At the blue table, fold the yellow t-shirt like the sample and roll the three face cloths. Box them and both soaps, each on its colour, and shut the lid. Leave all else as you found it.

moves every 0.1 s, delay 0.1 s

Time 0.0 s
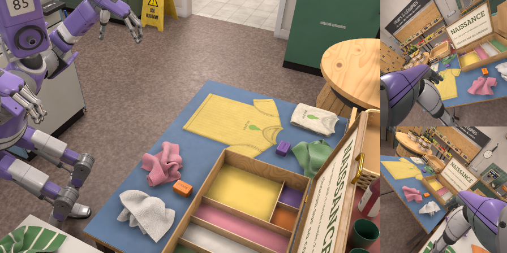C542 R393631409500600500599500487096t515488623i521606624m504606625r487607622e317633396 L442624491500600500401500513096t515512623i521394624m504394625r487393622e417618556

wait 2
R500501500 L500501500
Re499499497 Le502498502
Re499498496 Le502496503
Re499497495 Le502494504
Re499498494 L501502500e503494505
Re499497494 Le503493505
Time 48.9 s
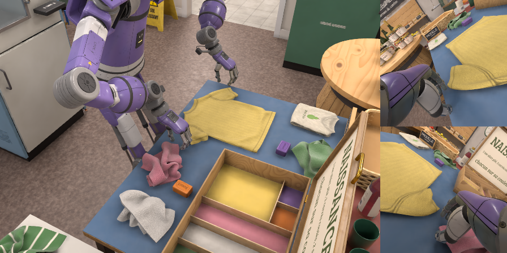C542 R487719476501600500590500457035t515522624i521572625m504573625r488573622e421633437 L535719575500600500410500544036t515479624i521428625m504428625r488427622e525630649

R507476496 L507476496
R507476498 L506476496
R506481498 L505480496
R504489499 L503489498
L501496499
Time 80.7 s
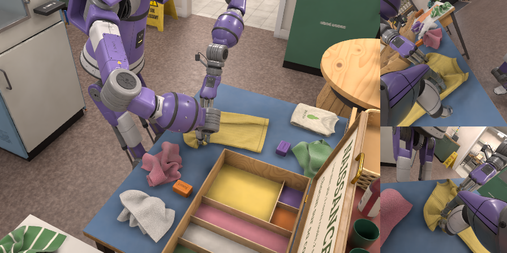C542 R507721478500600500493500600000t518546621i523559626m504552624r488550622e449639443 L513719529504599513529486595041t515481624i521425625m504425625r487424622e544629604

L501500504
hold
hold
L500495498
L499490496
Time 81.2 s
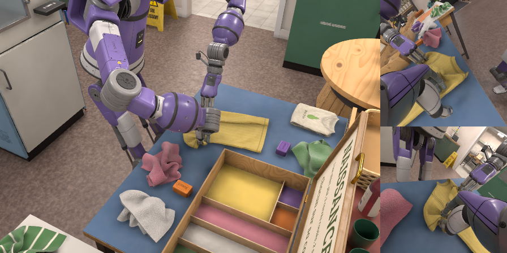C542 R507721478500600500493500600000t518546621i523559626m504552624r488550622e449639443 L514719532504599513529486595041t515481624i521425625m504425625r487424622e544628606

L498490490
L497494485
L498500484
L498505487
L499511491
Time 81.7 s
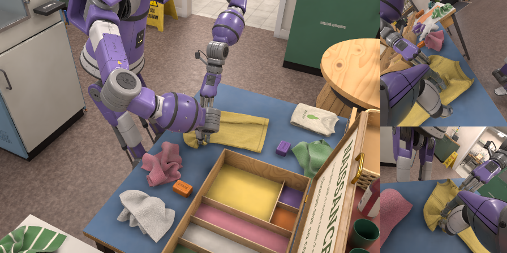C542 R507721478500600500493500600000t518546621i523559626m504552624r488550622e449639443 L513715526504599514529486595041t515481624i521425625m504425625r487424622e544627602

L500513496
L500511500
L501505503
L502502507
L503501510e501495508
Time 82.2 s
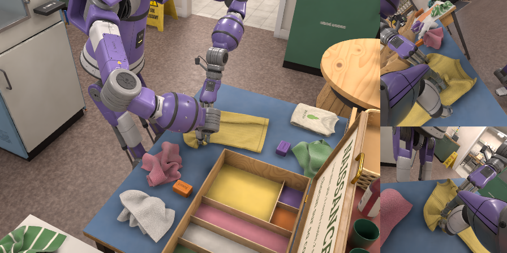C542 R507721478500600500493500600000t518546621i523559626m504552624r488550622e449639443 L513720524504599513529486595041t515481624i521425625m504425625r487424622e544631600

L504500513
L505500515
L505501514i499500500
L505501513
R499503500 L503500510
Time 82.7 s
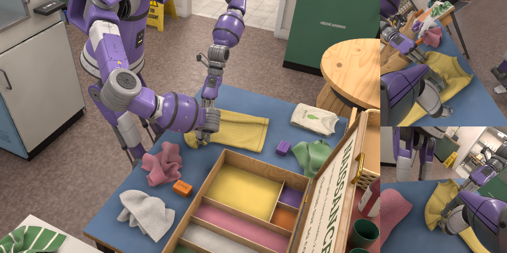C542 R507721478500600500493500600000t518546621i523559626m504552624r488550622e449639443 L515720532504599513529486595042t515481624i521424625m504424625r487424622e544628607

L503499508i500501500
L502492505m501501500
L501485502
L501483501
L500485500m499500500
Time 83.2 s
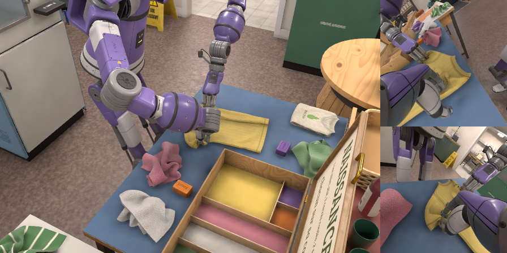C542 R507721478500600500493500600000t518546621i523559626m504552624r488550622e449639443 L516716535504599513529486595041t515481624i521425625m505425625r487424622e544625610

L500491500
hold
hold
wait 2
L501500499
L507498493499499500500
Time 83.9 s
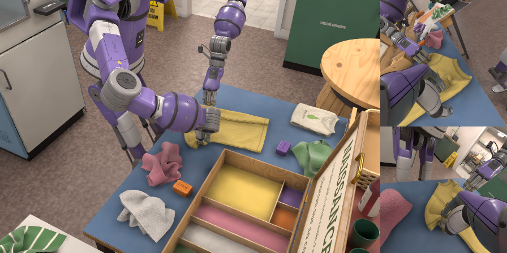C542 R507721478500600500493500600000t518546621i523559626m504552624r488550622e449639443 L516713535504599513529486595041t515481624i521425625m504425625r487424622e544623611

L514495486498497500500
L522492477497494500500e503492487
L527492472497493501500t500499500r500501500e503492483
L529492467497492501500e502495480
L529493466496492501500r500501500e500498480
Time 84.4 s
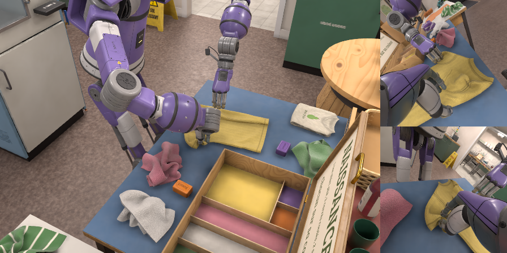C542 R507721478500600500493500600000t518546621i523559626m504552624r488550622e449639443 L527709523502600509520490598040t515481624i521425625m504425625r487425622e545620604

Rt503533479 L528495464496492500500i500501500m500501500e500501478
L527497464496492500500i501500500m501500500r500501500e499504477
L523500464497492500500t500499500i500501500m500501500e498506475
L524499462497493500500i501500500
L522502462498494500500t500495500i500503500m500502500
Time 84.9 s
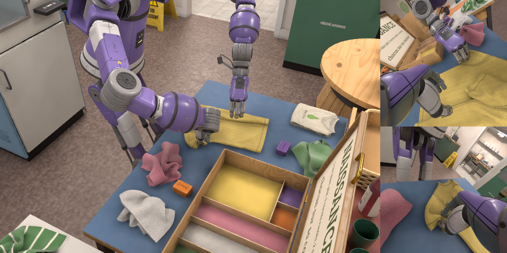C542 R507721478500600500493500600000t518547621i523559626m504552624r488550622e449639443 L539708506500600504507496600039t515480625i521426625m504426625r488426622e545621594

L521504460498495500500t500499500i499500500m501500500
L519506460498495499500i500501500m500501500
L517508458498495499500r500501500
L516509458499496499500
Rr500499500 L514511459499496499500
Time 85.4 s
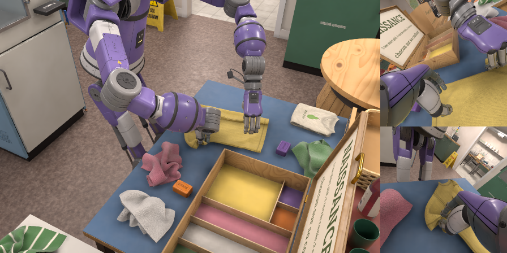C542 R507721478500600500493500600000t518547621i523559626m504552624r488550622e449639443 L551711484500600502498498600036t515479625i521427625m504428625r488427622e539631573

L511510466499496499500
L507508475499497499500
L504505486
hold
hold
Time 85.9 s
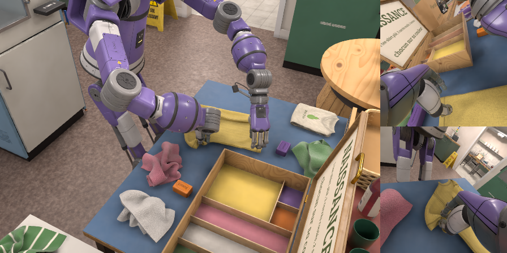C542 R507721478500600500493500600000t518547621i523559626m504552624r488549622e449639443 L554714472500600501493499600036t515479625i521427625m504428625r488427622e531637560

hold
hold
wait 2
L500505500
L500510500
L499513499
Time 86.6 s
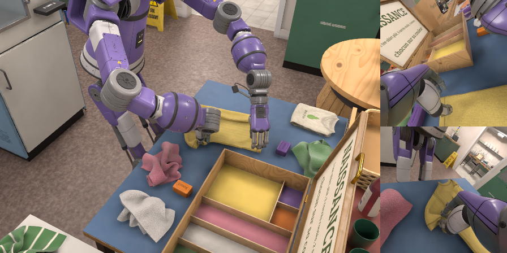C542 R507721478500600500493500600000t518547621i523559626m504552624r488549622e449639443 L554715472501600500493500600036t515479625i521427625m504428625r488427622e530638560

L500513499
L500514499
L500512500
L500508500
hold
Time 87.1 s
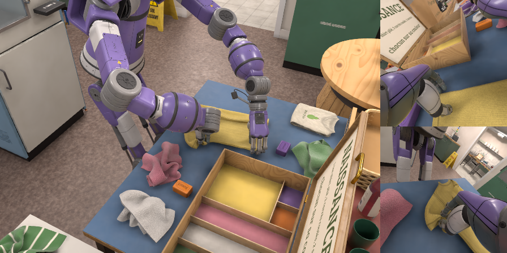C542 R507721478500600500493500600000t518547621i523559626m504552624r488549622e449639443 L554721472500600501493500600036t515479625i521427625m504428625r488427622e526643557

L500502500
hold
Lt500498500i500501500m500501500r500501500
L500502501t501493499i500503500m500502500r500506500
Lt501483496i499509498m500505498
L500502502t503470491i499516496m500509498r500505500
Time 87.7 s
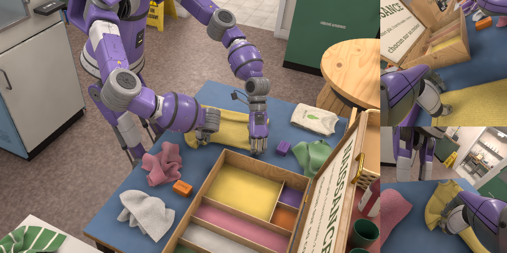C542 R507721478500600500493500600000t518547621i523559626m504552624r488549622e449639443 L554722472500600501493499600034t515478624i521429625m504429625r488429622e525643557

Lt504465485i499520493m501511496r500503500
L500500501t503475488i500516494m501510497r500504500
L500499501t501488495i500511497m500506499r500504500
L500500502t501492497i500510497m500503500r500504500e502504505
Lt500495499i499508498m500502500r500504500e501505505
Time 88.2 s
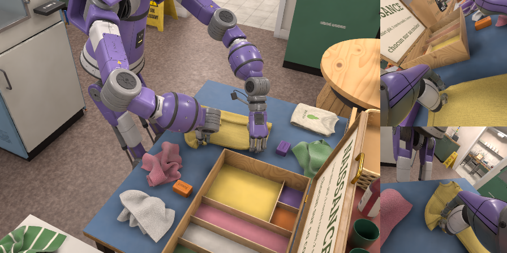C542 R507721478500600500493500600000t518547621i523559626m504552624r488549622e449639443 L554722473500600500493500600000t517454618i521440623m504440622r488437622e526643558

L500501502t500497500i499508499m500502501r500504500
Lt499500501i500506499
L500500501t500496499i500508498m500503500r500503500
L500501502t500497499r500503500
Lt500495499i499508498m500503499
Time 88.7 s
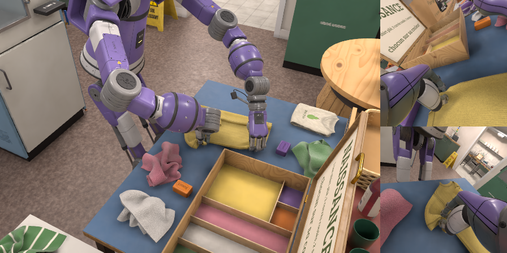C542 R507721478500600500493500600000t518547621i523559626m504552624r488549622e449639443 L554722474500600500493500600000t517456620i521441624m504441624r488442622e527644560

Lt500493498m500503499
L500500502t502483492i499514494m500506497r500501500
Lt503477488i499518492m500509497r500501500
L501501502t504471483i499522490m501510496
Lt505471482i500523489m501510495r500501500
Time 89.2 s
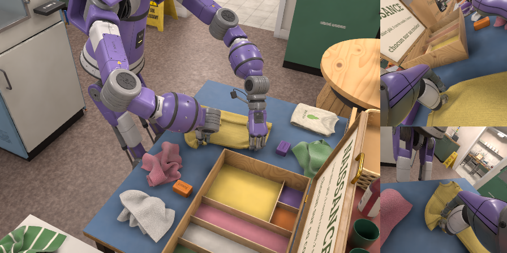C542 R507721478500600500493500600000t518547621i523559626m504552624r488549622e449639443 L554722475500600500493500600000t516455621i519441625m504443624r488445622e528644561

L500501501t504470482i498524489m501511495r500502500
L500501501r500502500
L500501501t505471482i496524489r500502500
L500501501i498525488m500512495
Lt505471482
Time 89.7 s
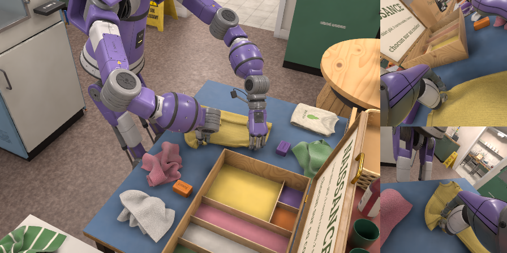C542 R507721478500600500494500600000t518547621i523559626m504552624r488549622e449639443 L554722475500600500493500600000t516453620i522442625m505443624r488447622e528644562

Li497525488r500501500
Lt505470481i497526488m501512494
R499502500
R499499501499501500500 L500499501499500500500m501513494
R500495503499502500500 L500497502498501500500r500501500
R502489505498504500500i496472486 L501494502497502500500t505469481
R504485507497505500500 L501492503497502500500
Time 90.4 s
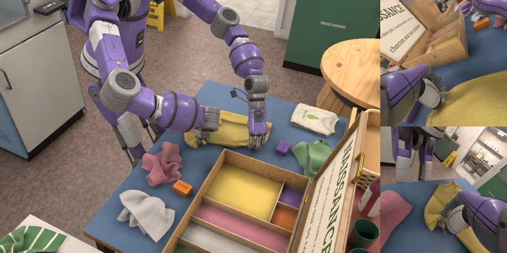C542 R507720478500600499495501600000t518547621i523559626m504552624r488549622e448638442 L554721476501600498494502600000t516453621i522442626m504444625r488449622e530644564

R504484509497506500500 L501492504497502500500i497526487
R504486510497506500500 L502493505497502500500i497527487m501513493r500501500
R504487510497506500500 L502494505496502501500t505468480
R504488510498506501500 L502494505496502501500
R505489512498506501500e504491499 L502495507495503500500
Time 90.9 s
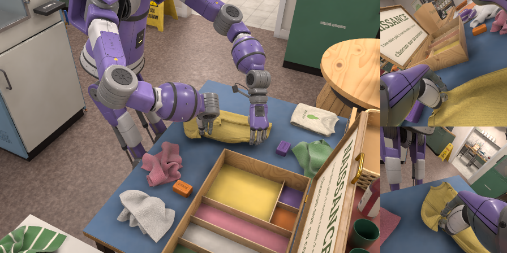C542 R509713483500600493506507600000t518547621i523559626m504552624r488549622e447634440 L555717478500600492498508600000t515453621i522442626m503444625r488450622e533644571

R505490513497506500500 L502496507495504500500
R505491514497506500500 L503497508495504501500
R505493514497506501500 L503497508495504501500
R506492515497506501500 L503496509495504501500
R506493516497506501500 L503496509494503500500
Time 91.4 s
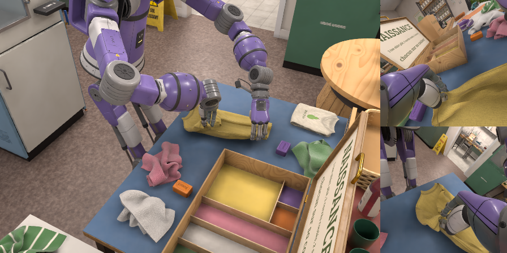C542 R511708490497599488517512598000t518547621i523559626m504552624r488549622e451630441 L556715481499599483505517599000t515453621i522442626m503444625r488450622e534647578

R506494517497506500500 L504497510494503500500
R506495517497506500500 L504498510495503500500
R505496514498505500500 L503498508496503501500
R503498510499504500500 L502500506497502501500
L501500503
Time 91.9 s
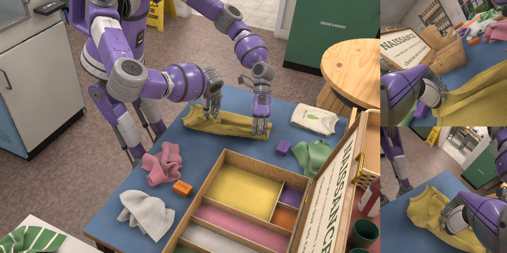C542 R514705497496599484526516595000t518547621i523559626m504552624r488549622e455629442 L558713485498597476509525597000t515452621i522442626m503444625r488450622e534649583

R501500502
hold
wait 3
Lm502514493
R499500500499500501500
hold
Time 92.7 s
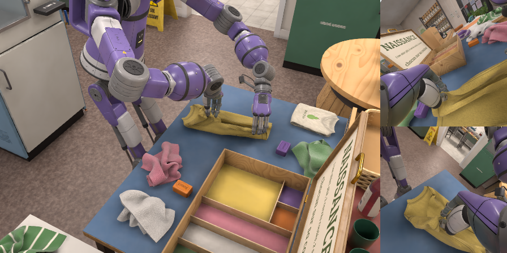C542 R514705498496599484527517595000t518547621i523559626m504552624r488549622e455630442 L558713486497597474510526596000t515452621i522443626m504444625r488450622e534650584

R500500500500500500500
hold
hold
hold
R501500502499501501500 L500501500498501500500
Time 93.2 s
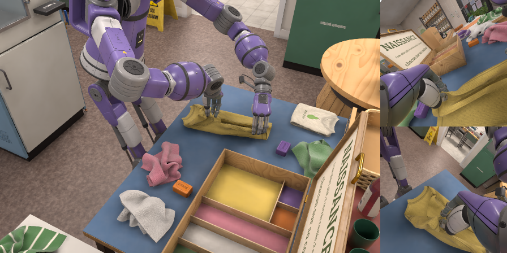C542 R514705498495599483527517595000t518547621i523559626m504552624r488549622e456630442 L558713486497597474510526596000t515452621i522443626m504444625r488450622e534650584

R502501504497503501500 L500501500495501500500
R503502507496504501500e512496504 L499501501492500501500
R504502509495505502500 L499501501491499501500
R504503510494506503500 L500501501489500501500
R504504510494507502500 L500501501488500501500
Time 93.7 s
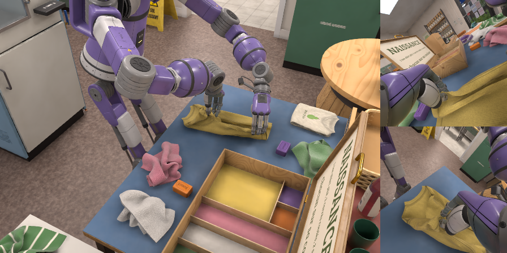C542 R515706501491597477534525591000t518547621i523559626m504552624r488549622e461628445 L558713485496592462510539592000t515452621i522443626m504444625r488450622e531656587

R504505510494506502500 L499502502489500502500
R504505510494506502500 L500502502489500502500
R504505510494507503500 L500502502489500501500
R504507510494507503500 L500503502488500501500
R503508510493507503500 L500503501488500502500
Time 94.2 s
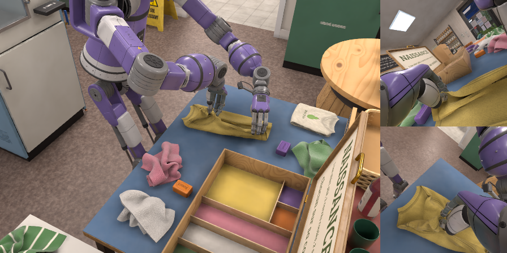C542 R517708506484594469542535584000t517547621i523559626m504552624r488549622e468629449 L557714486494584446509555583000t515452621i522443626m505444625r488450622e525663588

R503510510493508504500 L500505502489500502500
R504511510493508504500 L500505503489500501500
R504511509494507504500 L501505504490500501500
R503510507495506503500 L501505503492500501500
R502508505496505502500 L500504501494500501500
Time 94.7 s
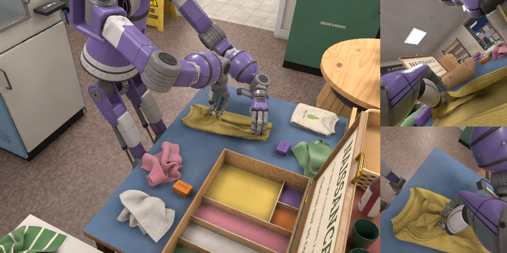C542 R518713510473588461550547573000t517547621i523559626m504552624r488549622e476632456 L558715487493571430508570571000t515452621i522443626m505444625r488450622e519669584

R500505503
L500501500499500500500
hold
hold
R500499500501500500500 L500499500501500500500
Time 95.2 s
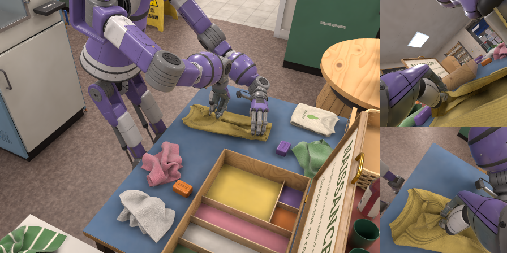C542 R518715511471587460551550570000t517547621i523559626m504552624r488549622e478633459 L558716487492568427507573568000t515452621i522443626m505444625r488450622e518669581

R500498500502500499500t502526485i497476489m500492496r500502500 L500498500503500500500t504475486i497522490m500512495r500499500
R500497500502500498500t500509496i497487495m500499499r500505500 L500497500505500500500t502492497i498511496m500505498r500495500
R500497500503500498500t499493502i499496499m500504501r500508500 L500496500506500499500t500508502i498502499m500499499r500492500
R501497500504500498500t499486503i501501499m501508501r500509500 L501496500507500499500t500514503i498497499m500496499r500491500
R500498501504500497500i501499499m500506501r500505500 L501497501508500499500i499500499m500498499r500496500e510493511
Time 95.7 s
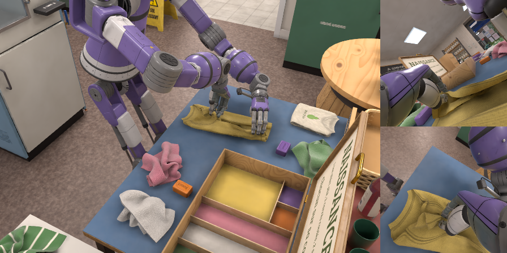C542 R518714512473589464552545572003t516540623i521558626m504557625r488557622e476633457 L558715487493574434508567574002t515460623i521443625m504442625r488442622e520668585

R501498501503500497500t499488502i501505500m500508501r500506500 L501497501508500499500t500512502i500494500m500494500r500494500
R501498501503500497500t500496500i500503500m500503500r500503500 L501497502507500499500t500504500i500497500m500497500r500497500
R501499502504500497500t500496500i500505500m500504500r500505500 L500498501507500499500t500504500i500494500m500495500r500495500
R500499502505500497500t500499500i500502500m500501500r500502500 L501498501509500499500t500501500i500497501m500498501
R501500503506500496500t500497500i500504500m500503500r500504500 L502499502511501499500t500503500i500496500m500497500r500496500
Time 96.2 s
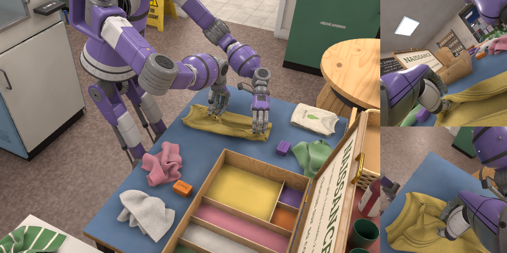C542 R519713512478592469555538575019t515530624i521563625m504564625r488564622e474633455 L558714488494582443509557582018t515470624i521437625m504436625r488436622e524665589

R501500504507500495500e491501494 L503499503512501498500t500503500m500497500
R502501506507500494500t500498500i500503500m500503500r500503500 L503500504512501498500t500503500i500498500m500497500r500498500
R502501506507500494500t500498500r500502500 L503500505513501498500t500502500i500498500r500498500
R502502508508500495500t500498500i500502500m500502500r500502500 L504501507514501498500t500502500i500498500m500498500r500498500
R503501508508500494500t500498500m500502500r500502500 L505500508513501498500t500503500i500497500m500498500r500498500
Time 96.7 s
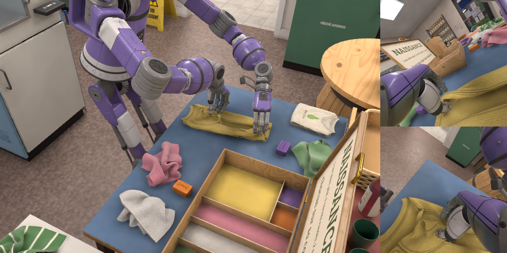C542 R520713516486597481557524579026t515527624i521567625m504567625r487568622e470635452 L559715491496593463512537592026t515473624i521433625m504433625r487432622e530658590

R504501509508500494500t500498500i500502500m500502500r500502500 L504501508513501499500m500498500r500498500
R503501509507500494500t500498500m500502500 L504501507513501499500
R503501509506500496500r500501500 L504501508511501498500m500499500e509483495
R503501509505500497500 L504501509509501498500e508486497
R504502511504500497500 L505501510508500499500
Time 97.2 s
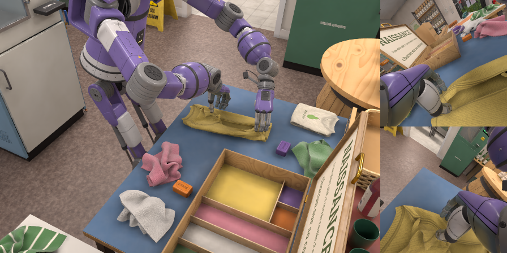C542 R522714521495600494559508581031t515524624i521569625m504570625r487570622e466639451 L562716496498599485514515598031t515476624i521430625m504430625r487430622e536647588

R504502512503500498500 L505501510507500499500
R505501511502500498500 L506501512507500499500
R504501509502501498500 L506501512507500499500
R501501507503501498500 L506501513506500499500
R499499504503502498500t500498500i500502500m500501500r500501500 L505499513505499499500t500501500i500499500m500499500r500499500
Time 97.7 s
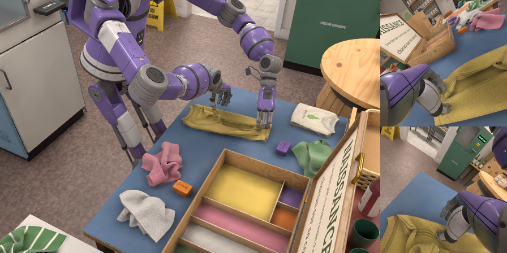C542 R524715526499600498559502580031t515524624i521569625m504570625r487570622e467641453 L565716502500600497514503599031t515476624i521430625m504430625r487430622e538644588

R497493500501505499500 L503493514503496500500
R495487497500507499500m500502500r500502500 L501487516501495500500t500502500i500498500m500498500r500498500
R492479494500509500500 L500480518500494500500
R489475492500508500500t500499500i500501500 L499477517500494500500t500502500r500498500
R490476491500507500500r500501500 L498478514500495500500i500499500e507482522
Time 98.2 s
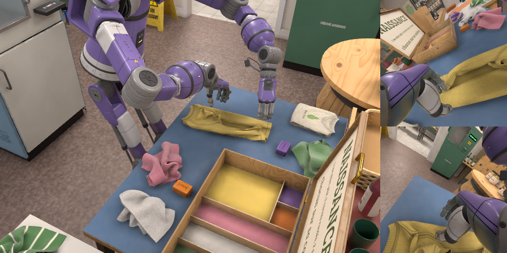C542 R521707525500600500569500573035t514522624i521572625m504572626r487572622e461641449 L565709511501600500505500600035t514478624i521428625m504428625r487427622e541638600

R492481493500505500500e492490491 L498482511500497501500
R496489496 L499490506500498501500
hold
L500500500
hold
R499501499r500499500 Lm500499500
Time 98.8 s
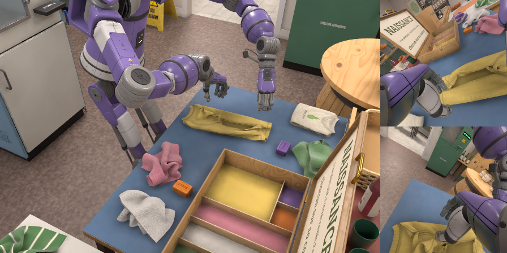C542 R519701523500600500572500570036t514522624i521572625m504572626r487573622e458638447 L565704514500600500502500600036t514479624i521427625m504428625r487427622e543634604

R495502493502499499500 L500501495500502500500
R490503486504497497500t501501500i500498500m500498500r500498500 L499502490499504500500t501502500i500498500m500498500r500498500
R484505478506495495500t501506499m500498499 L499504484498506500500
R480507474507493494500t500502500m500498500r500498500 L499505481498508500500t500503500i500498500m500498500r500498500
R479509472508492493500t500505499i499497499m500498499r500498500 L499507480498509500500t500502500
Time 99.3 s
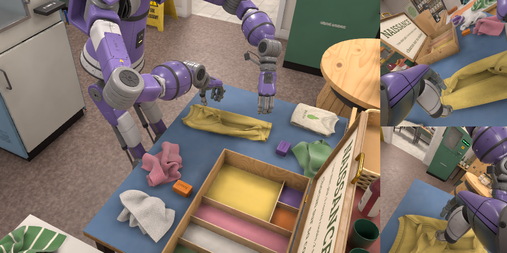C542 R514703517505600506568492573031t515525624i521571625m504571625r487571622e451637443 L565705510500600498508502600040t515480624i521426625m504426625r487425622e542636601

R481509473509493493500t501514497i499492498m500495499r500497500 L499508481498509500500t500503500i500498500m500498500r500498500
R485509477509493493500t500501500i500499500m500499500r500498500 L499508484498508500500t500502500i500498500m500498500
R488509481508494493500t501509498i500495500m500497500r500498500 L499508488498507500500t500501500i500499500m500499500
R492510487507494494500t499494502i500501501m500499501 L500508492498507500500t500501500i500498500m500498500r500498500
R493512491507493494500t500503500i500498500m500499500 L500510495498508501500
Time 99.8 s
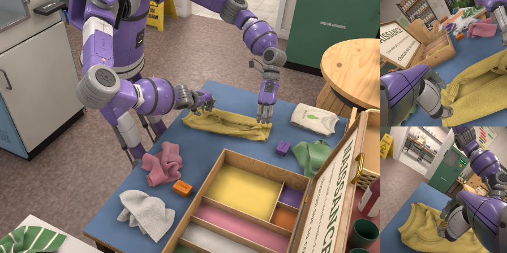C542 R507708505515596522557473578017t516534622i521565625m504567625r487568622e435632438 L564709501499600495523505597045t515483624i521423625m504423625r487423622e540641589

R497512495506495495500t499494502i500502501 L500511497t500501500
R499513498503498497500 L500513499499502500500
R500515500 L500516500
R500516501t500498500m500500501 L500517500
R500516501 L500516500
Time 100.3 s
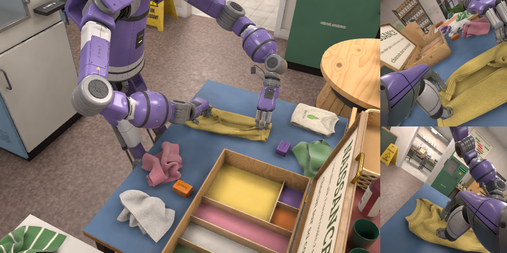C542 R506715504519594529551465579024t515528625i521566626m504566625r487567622e429643441 L564717500498600493529508595047t515484624i521422625m504422625r487421622e536646582

R500514500 L500514500t500501500i500499500m500499500r500499500
R500510500t500498500i500502500m500502500r500501500 L501509500
R500505501499500501500t500499500i500501500m500501500r500501500 L500506500
R501502501498500502500t500495500i500504500m500505500r500504500 Lt500504500i500498500m500498500r500498500
R501501502497500502500t501497500i500501500m500501500r500501500 L500502499501500499500t500503500i500499500m500499500r500499500
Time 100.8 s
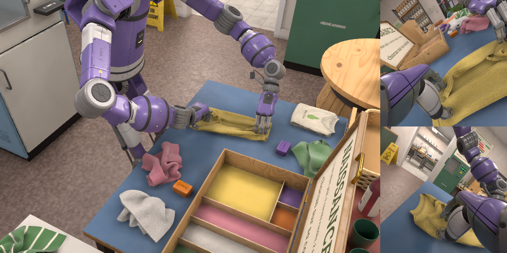C542 R506719504518594529551466579026t515527624i521568626m504568626r487568622e430646442 L564721500498600493529508595048t515484624i521421625m504421625r487420622e534648580

R502500503496500502500t501491501i500505500m500505500r500505500 L500502499t501506500i500497500m500497500r500497500
R503500504496500502500t501494501i500501500m500500499r500501500 L499501498t501504500i500499500m500499500r500499500
R503500505497500502500t501489501i500505500m500505500r500505500 L499501498t500508500i500496500m500496500r500496500
R503501505497500502500t501493500i500500499m501500500r500500499 L499501498501500500500t500505501i500499500m500499500r500499500
R503501505497499503500t501489499i500505499m500505500r500505500 L500501498t501509500i500496500m500496500r500496500
